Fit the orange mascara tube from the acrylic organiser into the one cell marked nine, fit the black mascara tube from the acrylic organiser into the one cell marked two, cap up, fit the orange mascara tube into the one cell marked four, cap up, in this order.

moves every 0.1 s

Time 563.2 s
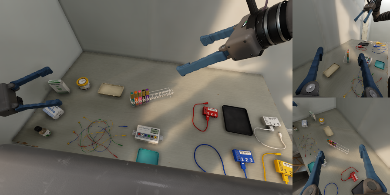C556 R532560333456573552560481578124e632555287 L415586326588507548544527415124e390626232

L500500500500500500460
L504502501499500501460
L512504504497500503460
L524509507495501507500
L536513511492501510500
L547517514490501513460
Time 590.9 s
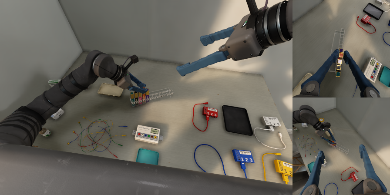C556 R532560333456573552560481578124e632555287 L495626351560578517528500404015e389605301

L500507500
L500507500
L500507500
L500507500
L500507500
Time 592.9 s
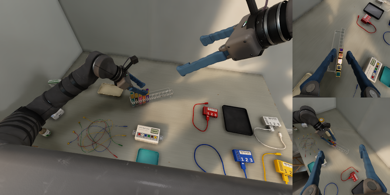C556 R532560333456573552560481578124e632555287 L495625351560578518528500404036e388605301

L488458497
L479456493
L472461492
L470468491
L475478492
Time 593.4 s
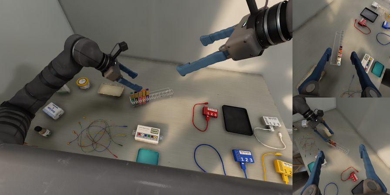C556 R532560333456573552560481578124e632555287 L485609349560578518528500404070e382598302

L481485494
hold
L495497499
hold
hold
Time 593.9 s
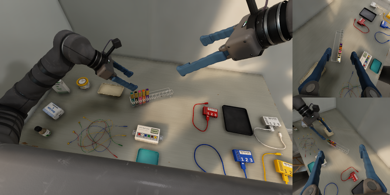C556 R532560333456573552560481578124e632555287 L482606347560578517528500404070e378595301

hold
L500500500
hold
hold
hold
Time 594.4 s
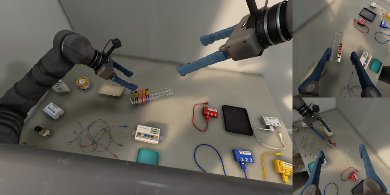C556 R532560333456573552560481578124e632555287 L482606347560578517528500404070e378595301

done
